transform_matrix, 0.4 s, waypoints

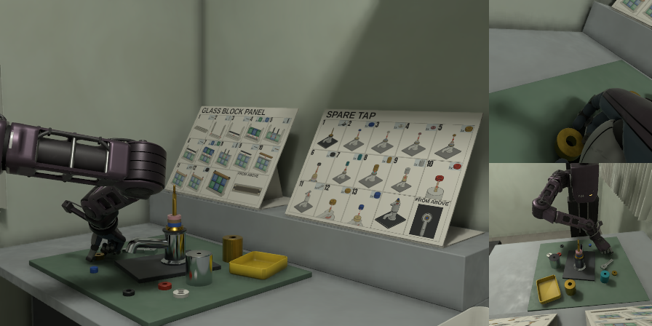R 451 85 812, -17 30 -94, 88 48 0, 23, tips 14 15 91, 14 64 92, 5 38 58, -8 34 50, -18 34 45. Camera -186 -1143 1202, 67 74 -11, 74 -67 1
matrix: -0.453 0.876 -0.165 0.451 0.824 0.482 0.298 0.085 0.341 -0.001 -0.940 0.812; gripper: 0.023; thumb: 0.014 0.015 0.091; index: 0.014 0.064 0.092; middle: 0.005 0.038 0.058; ring: -0.008 0.034 0.050; little: -0.018 0.034 0.045

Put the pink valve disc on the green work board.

matrix: -0.380 0.914 -0.142 0.480 0.860 0.406 0.309 0.039 0.340 -0.005 -0.940 0.953; gripper: 0.026; thumb: 0.014 0.013 0.091; index: 0.014 0.066 0.092; middle: 0.005 0.037 0.062; ring: -0.008 0.034 0.055; little: -0.017 0.033 0.049
